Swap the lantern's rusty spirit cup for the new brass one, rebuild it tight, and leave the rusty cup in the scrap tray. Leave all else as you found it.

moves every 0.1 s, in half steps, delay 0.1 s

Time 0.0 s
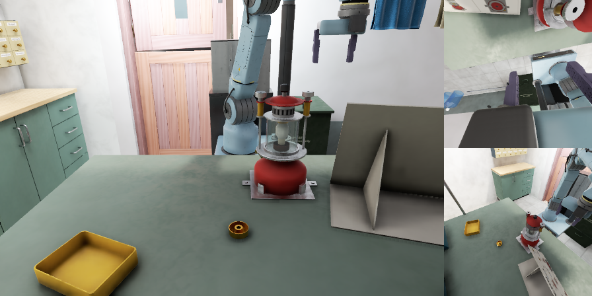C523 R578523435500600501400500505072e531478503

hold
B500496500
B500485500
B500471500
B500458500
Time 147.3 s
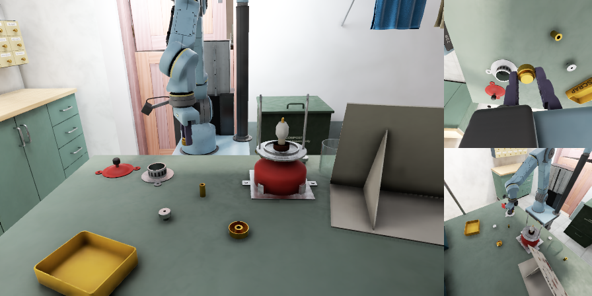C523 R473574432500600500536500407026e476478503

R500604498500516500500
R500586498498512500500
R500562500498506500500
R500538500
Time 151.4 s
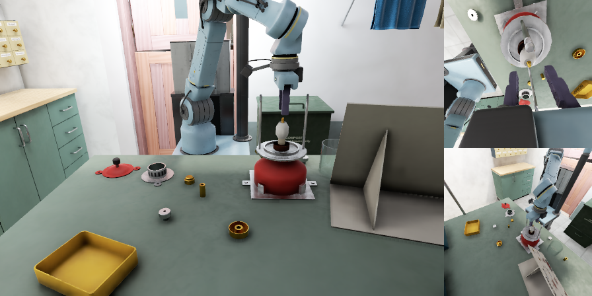C523 R537550429500600500495500400040e497483499

hold
R498514500
R498530500
R500546498
R500556498
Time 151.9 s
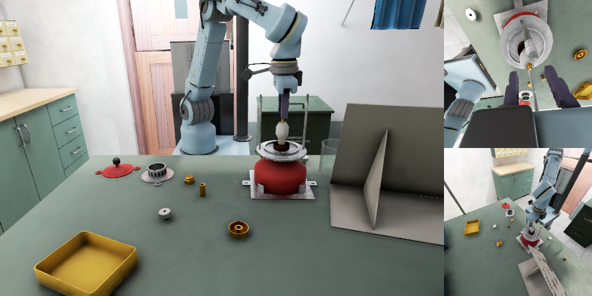C523 R537554429500600500495500400040e497483498

R501550496
R499536494
R499518494498500502500
R500504498
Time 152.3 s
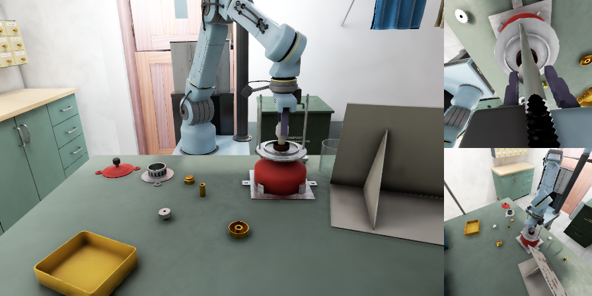C523 R537564428500600501495501400040e499485495

hold
R500500500500500500487
hold
hold
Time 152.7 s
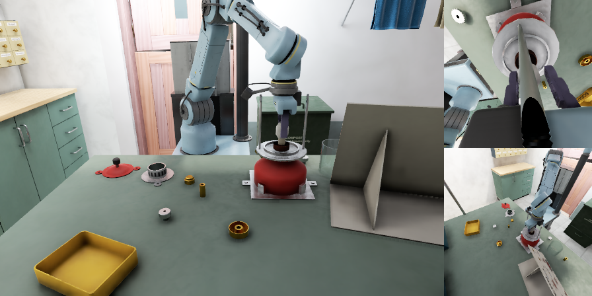C523 R537565428500600500495500400040e499485495

hold
R500500500500500500495
hold
hold
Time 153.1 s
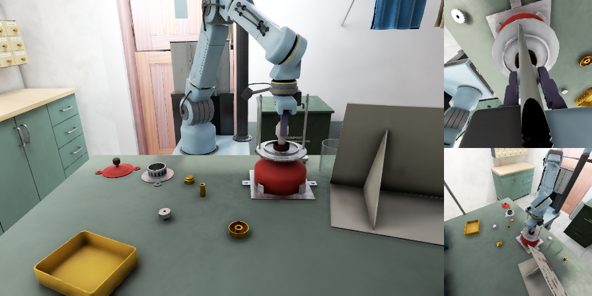C523 R537565428500600500495500400030e499485495

hold
R500488500
R500476500
R500456500
R500442500
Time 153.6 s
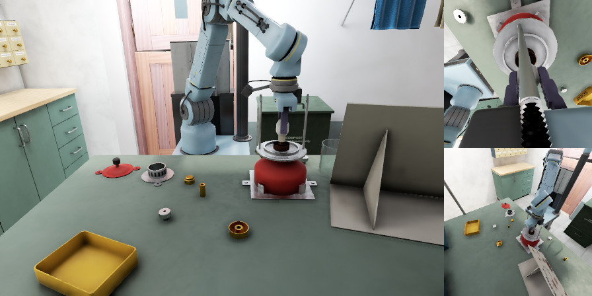C523 R537562428500600500495500400030e498484496

R500430502
R498428502
R499434504500502500500
R498442512500506500500
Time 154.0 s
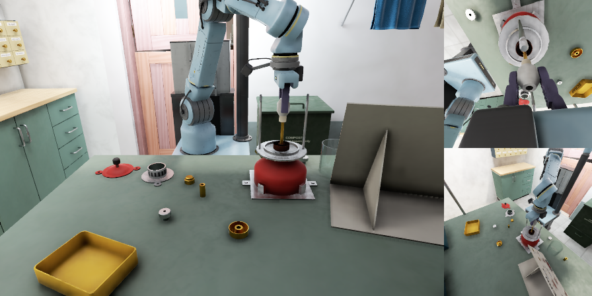C523 R537548428500600499495499400030e496483498

R494462532502512500500
R485484550500520498500
R469508561500532498500
R453530561500542500500
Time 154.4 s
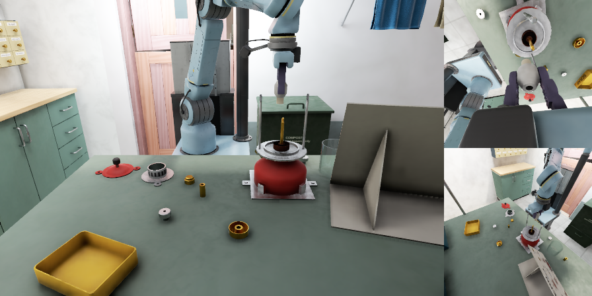C523 R536539434500600500486500401030e493480505

R441556544502548500500
R435576525502548500500
R430588506500544500500
R432592496500540500500
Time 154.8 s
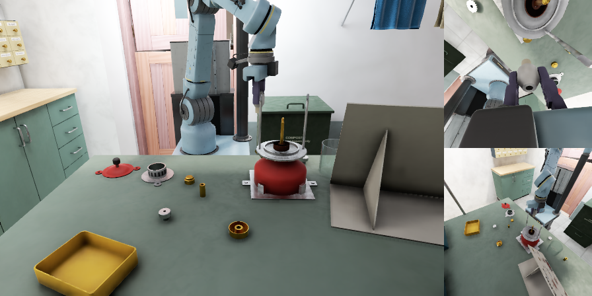C523 R523550444500600500453500412030e485476514

R433592490500538500500
R435592490500536502500e513508474
R435590490500536502500e518510467
R437590489500534500500
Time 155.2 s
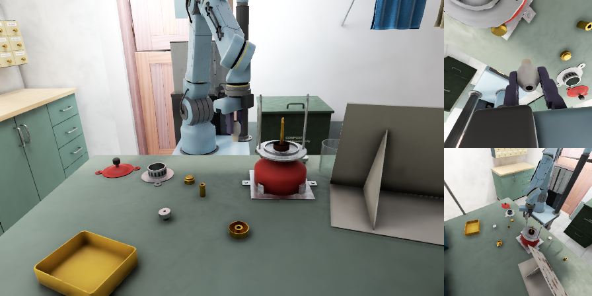C523 R508571443500600500429500429030e486477510

R447582489500528500500
R465570494500520500500
R482554497498512500500
R494536499
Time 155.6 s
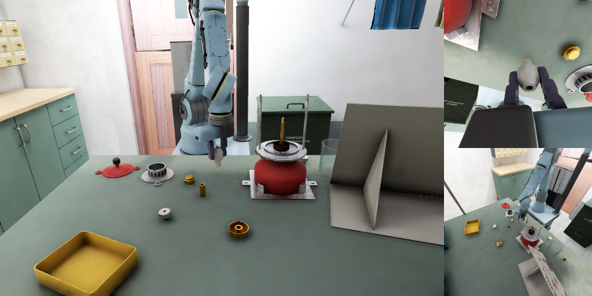C523 R497589441500600500416500446030e489481500

R500522500
R500516500
hold
R500504500
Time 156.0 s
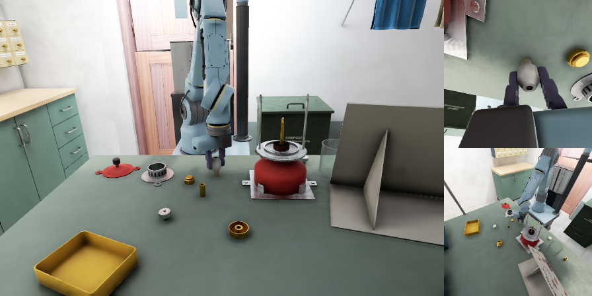C523 R496595441500600499415500448030e490482496

R500504500502500500500
hold
hold
R500504500500500500510
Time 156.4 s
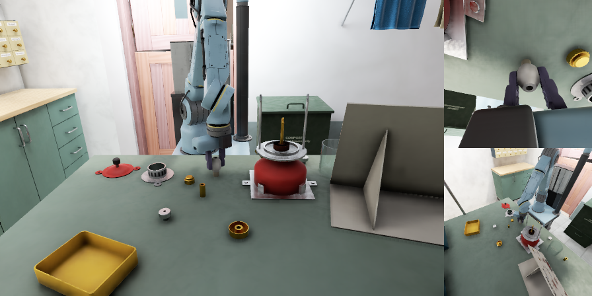C523 R496595441500600500415500448030e490482496

hold
hold
hold
R502496500
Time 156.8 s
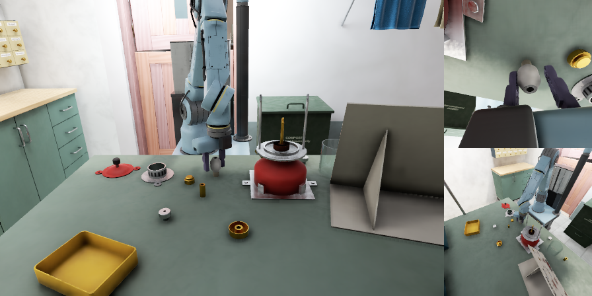C523 R496596441500600500415500448040e491483495

R504488503
R505474505
R504450503
R504432501
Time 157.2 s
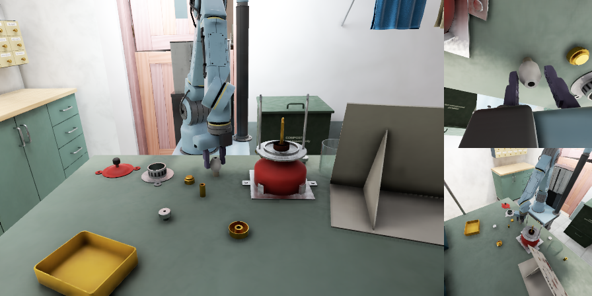C523 R497593441500600500415500448040e490481498

R518432503494506497500
R536438502489512494510
R561440501481520491500
R582440498474530487500
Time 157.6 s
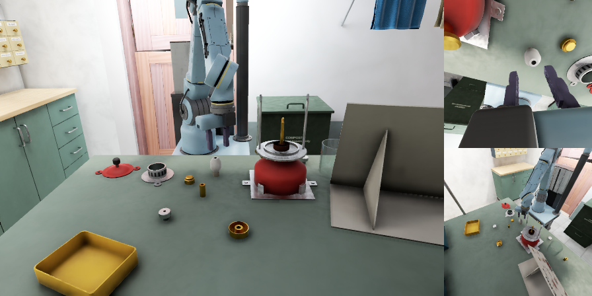C523 R501578442502600495412499452041e486477508

R588446495472532487500
R583456488472530489500
R580466482471530491500
R575476477471528493500
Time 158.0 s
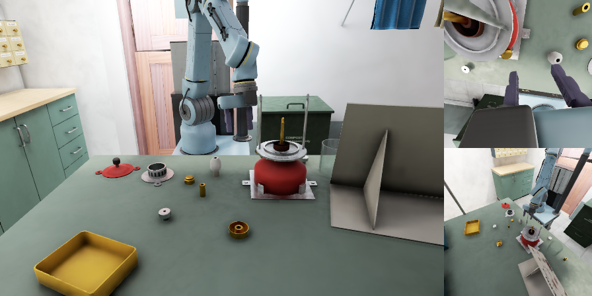C523 R519566440507596473404499473050e484475518

R574482473472528495500
R573490468472528495500
R568498463474526495500e568516492
R551504466480522498500
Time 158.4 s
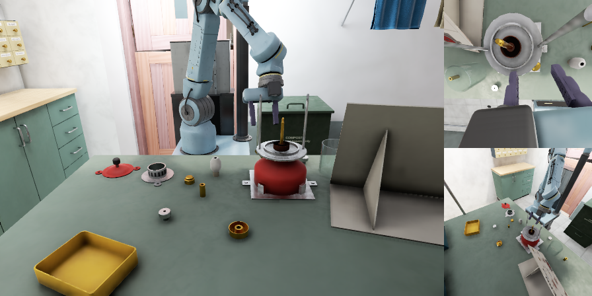C523 R535562434502588452400499493050e492477517

R534506478486514500500
R514504488
R505502495498502500500
hold
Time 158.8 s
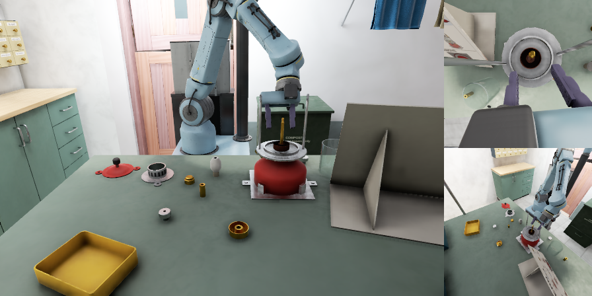C523 R544563429497582443400500504050e503480516

hold
R498502500
R498508489
R498518477
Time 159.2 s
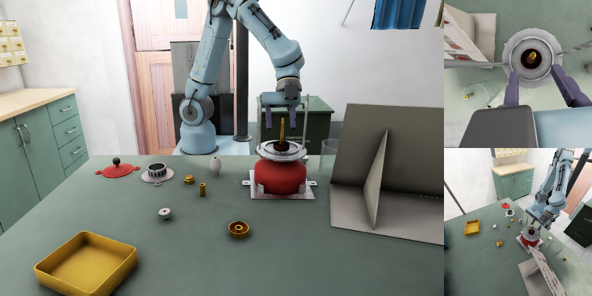C523 R544563429497582443400500505050e503480516

R497532469
R495538469
R494538479
R493532493
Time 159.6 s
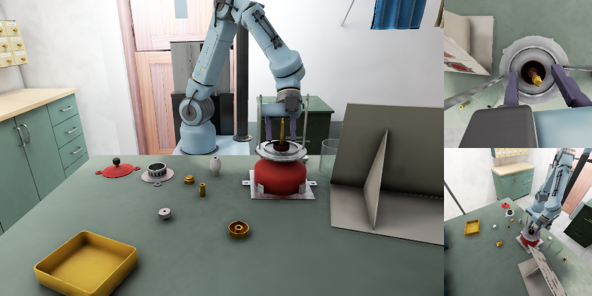C523 R543570422497582443400500505050e508482511

R494518501
R498506502
hold
R500500500500502500460
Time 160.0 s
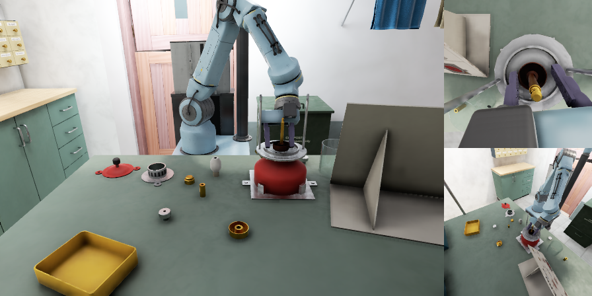C523 R542574422497582443400500505050e510484510

R500500500500502500460
R500500500500500500460
R500500500500500500490
R500500500500500500490
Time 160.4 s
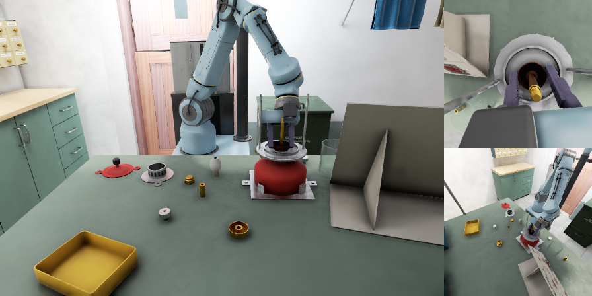C523 R542574422497582443400500505041e510484510

R500500500500500500490
hold
hold
R500488500
R500474500
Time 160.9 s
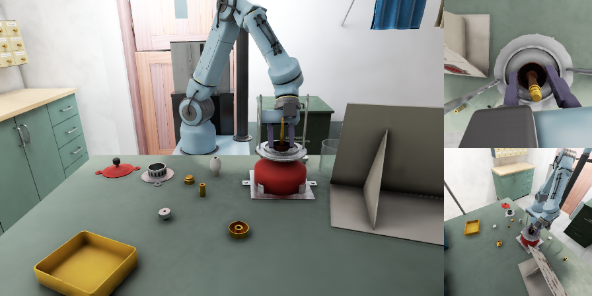C523 R542574422497582443400500505041e510484510

R500454500
R500438500
R498424500
R500422500
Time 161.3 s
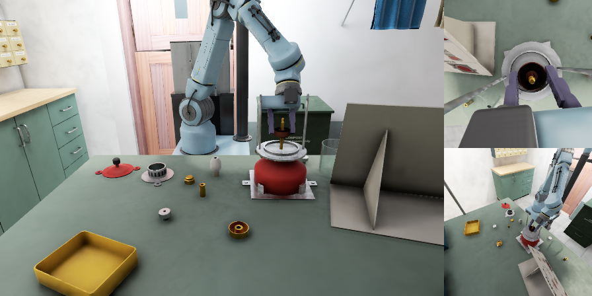C523 R542562422497582443400500505041e505481512

R500418500
R498418500
R496404497
R493390493
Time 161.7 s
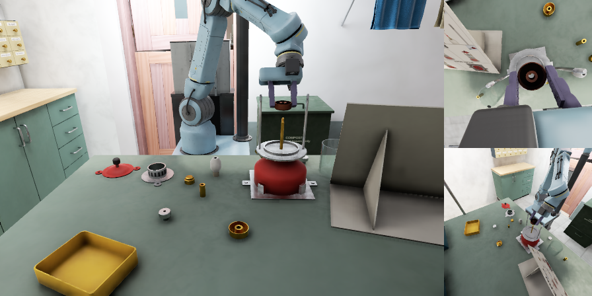C523 R542544422497582443400500505041e498478515

R478390484
R463396471
R443414457
R427432442
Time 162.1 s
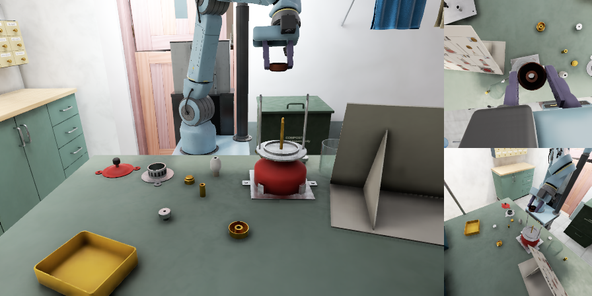C523 R536520418497582443400500505041e492477516

R414456434
R411478429
R407490427
R406498426
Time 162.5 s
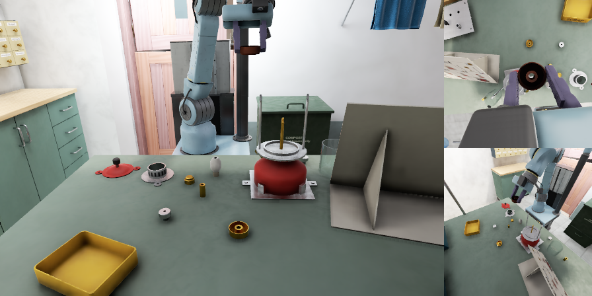C523 R517512403497582443400500505041e490478510

R407498429
R405500428
R406500426
R407498429498500502500
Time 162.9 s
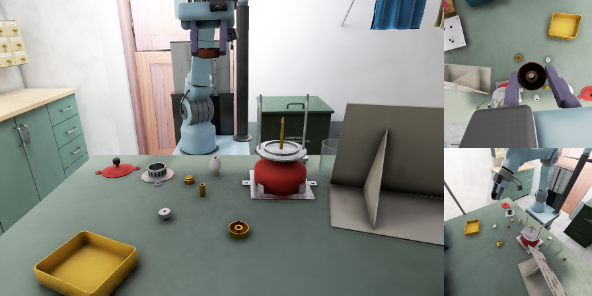C523 R496512387497582443400500505041e489481499

R407498429
R405498428
R407500427
R409500429
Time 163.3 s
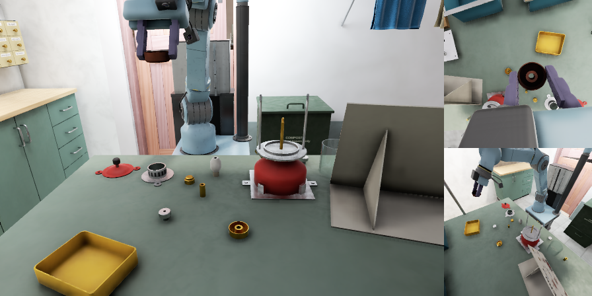C523 R475512371497582443400500505041e483488482

R421506439
R436510450
R441512455
R438534450
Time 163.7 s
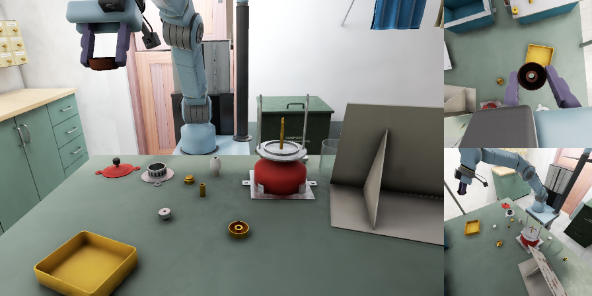C523 R459513358497582443400500505041e473500464

R434556448
R445572456
R464576471
R480572484
